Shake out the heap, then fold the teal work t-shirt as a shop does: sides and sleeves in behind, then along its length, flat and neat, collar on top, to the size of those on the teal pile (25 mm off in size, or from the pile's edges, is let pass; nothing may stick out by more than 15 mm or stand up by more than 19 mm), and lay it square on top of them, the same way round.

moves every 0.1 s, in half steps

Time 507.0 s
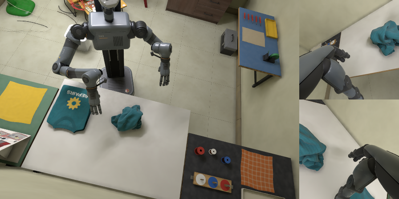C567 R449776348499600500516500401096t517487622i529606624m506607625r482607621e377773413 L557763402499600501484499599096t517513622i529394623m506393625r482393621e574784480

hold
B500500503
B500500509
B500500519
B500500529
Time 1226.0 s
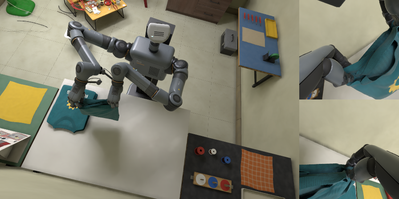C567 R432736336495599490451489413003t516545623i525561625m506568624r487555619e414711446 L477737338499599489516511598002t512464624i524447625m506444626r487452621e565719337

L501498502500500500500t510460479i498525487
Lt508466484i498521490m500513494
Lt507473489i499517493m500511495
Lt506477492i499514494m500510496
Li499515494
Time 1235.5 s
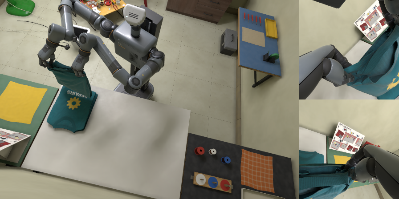C567 R379736397493599492429489430000t510549621i524556624m506569624r487555619e393711508 L423737386496599490543511590003t513465624i524447626m506445626r487452621e506719361

hold
hold
hold
hold
hold
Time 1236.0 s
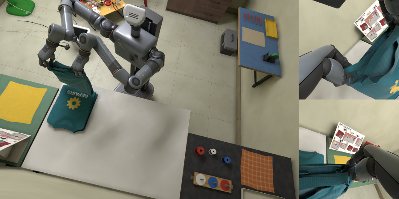C567 R379736397493599492429489430000t510549621i524556624m506569624r487555619e393711507 L423737386496599490543511590003t513465624i524447626m506445626r487452621e506719361

hold
hold
hold
hold
hold
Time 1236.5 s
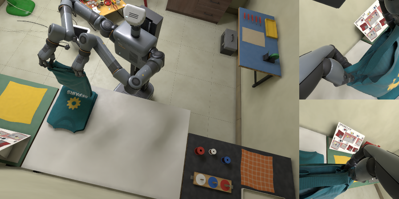C567 R379736397493599492429489430000t510549621i524556624m506569624r487555619e393711507 L423737386496599490543510590003t513465624i524447626m506445626r487452621e506719361

hold
hold
hold
hold
R500502504502498499500 L501502506502504499500
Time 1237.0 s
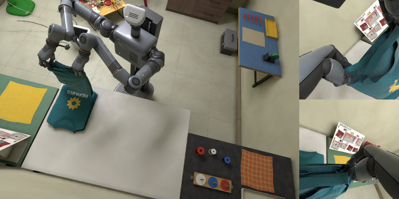C567 R379736397493599492429490430000t510549621i524556624m506569624r487555619e393711507 L423737386496599491543510590003t513465624i524447626m506445626r487452621e506719361

R502504508505496497500 L504504511505508497500e508490498
R503506512506494494500 L506508515507510496500e511486496
R504510514508492493500 L505510518509512495500t506473490i499516493m500510495e511488496
R504514514508492493500 L506512519510512494500t506474491i499516494e510496494
R504516514508494493500 L505516518509512495500t506471489i499517493m500511495e510498494
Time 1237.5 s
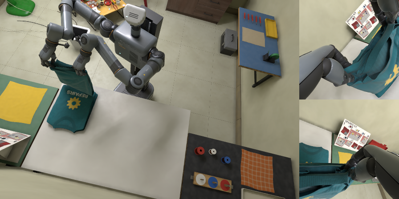C567 R380739401499600499433498425000t510549621i524556624m506569624r487555619e394711509 L424740391500600498553502585003t514465624i524447626m506445626r487452621e509717360

R503518512506496494500 L504520516507508496500t506472489e511490496
R504524511505498497500 L504522516505504497500t506473490i499516493m500510495e510478501
R503526510503500498500 L504526514503500498500t506469487i498519492m500511494e510476501
R502528508 L503528512503500498500t507465485i498521491m500512494e510478501
R500528504502500499500 L501528506t508462482i498524489m500514493e511486498
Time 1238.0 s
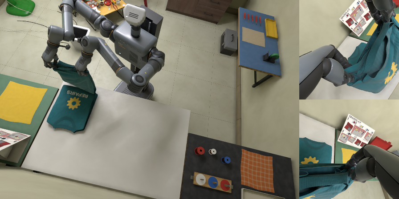C567 R380746403502600502434502425000t510549621i524556624m506569624r487555619e395711512 L425747395502600502555497583002t514466625i524448625m506445626r487452621e511712360

R502528499502500499500 L502526499t509458478i498525487m500515492e508494498
R500528493 L499526491t508458479i498525488e507502496
R499528487 L498526485t508462482i498522489m500514493
R498526485 L497526483t506469488i498519492m500511495
R496524484 L496526481t505475491i499515494m500510496
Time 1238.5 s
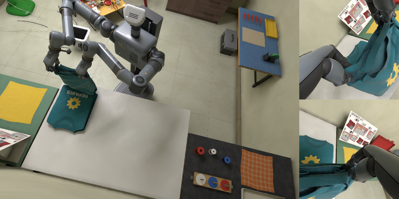C567 R380753401502600503434503425000t510549621i524556624m506569624r487555619e394713510 L425754392502600502555497583002t514465624i524448626m506445626r487452621e513713359

R497522483 L496522481
R496520481 L496520481
R495520480 L495522480t505473491i499515494m500510495
R495520480 L496520477
R495520480 L496518477
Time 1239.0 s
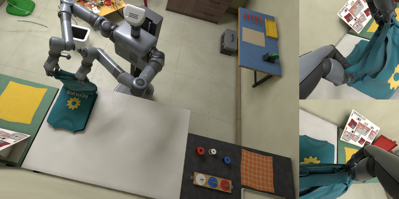C567 R379760395502600503434503425000t510549621i524556624m506569624r487555619e391715505 L423761386502600502555497583003t514466625i524449625m506446626r487452621e514717357

R496518477 L495518475
R496518477 L495518475
R494520478 L496518477
R494520478 L496520477
R497518479 L496520477502498499500
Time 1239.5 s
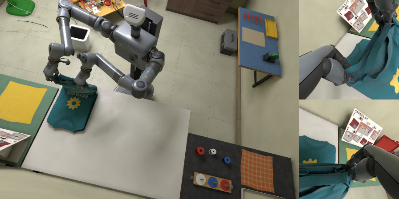C567 R377765389502600503434503425000t510549621i524556624m506569624r487555619e388717499 L422766379503600503555496584003t514466625i524449625m506446626r487452621e516720355

R494518478500500500500 L494518478
R494518478 L494518478
R495518480 L496520477
R495520480500500500500 L496520477
R497520479 L496518477
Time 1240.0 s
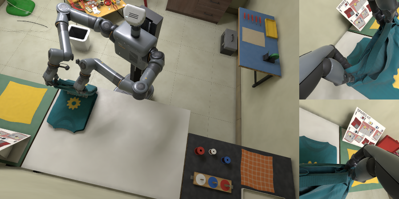C567 R376771383502600503434504425000t510549621i524556624m506569624r487555619e386721493 L420771373503600503554496584003t514466625i524449625m506446626r487452621e517723354

R494520478 L497518479
R494518478500500500500 L495520480
R494518478 L494520478502500499500
R494518478500500500500 L496518477
R497518479e497504479 L496518477
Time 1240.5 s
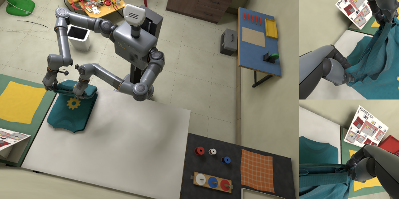C567 R374776377503600504434505425000t510549621i524556624m506569624r487555619e384724486 L419777367503600504554495584003t514466625i524449625m506446626r487452621e518726353

R497514483 L496514481
R498508489500500500500 L498508489
R498506497 L500504496
hold
hold
hold
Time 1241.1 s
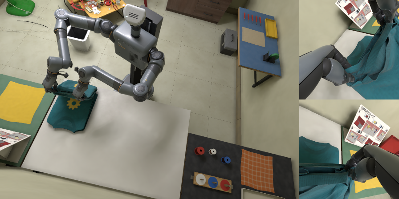C567 R374778375503600504434505425000t510549621i524556624m506569624r487555619e384725483 L418779365503600504554495584003t514466625i524449625m506446626r487452621e518727353

hold
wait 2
R499502494 L499502494
R497508488502500499500 L497508488
R496514481 L496516481503502501500
R496518477502500499500 L496518477
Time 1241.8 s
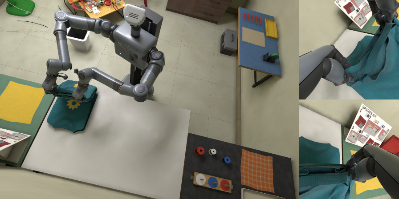C567 R373780372504600505434506425000t510549621i524556624m506569624r487555619e384726481 L417781362503600505555494583003t514466625i524449625m506446626r487452621e518729353

R496518477 L495518475502500499500
R496518477 L495518475
R494518478499500498500 L494520478
R494518478501500497500 L494520478
R496520477502500499500 L495518475502500499500
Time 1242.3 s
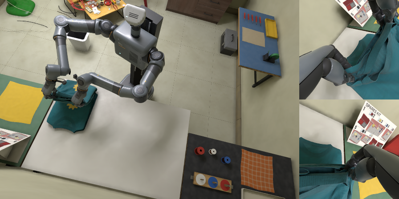C567 R372785366505600505434508425000t510549621i524556624m506569624r487555619e383729474 L416786356504600506555493583003t514466625i524449625m506446626r487452621e518732353

R496520477 L495518475
R496520477 L495520475
R494520478502500499500 L496520477
R494520478 L496520477503500501500
R496518477 L496520477
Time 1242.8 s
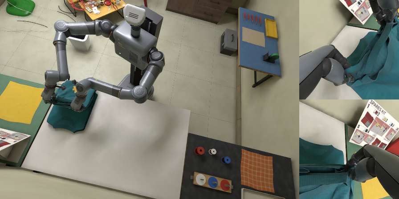C567 R371791359506600507435509425000t510549621i524556624m506569624r487555619e384733466 L414792349504600508555491583003t514466625i524449625m506446626r487452621e518735353

R496520477500500500500 L494520478
R494520478502500499500 L494520478500500500500
R494520478 L494520478502500499500
R494520478501500497500 L496520477
R494522478 L496520477502500499500
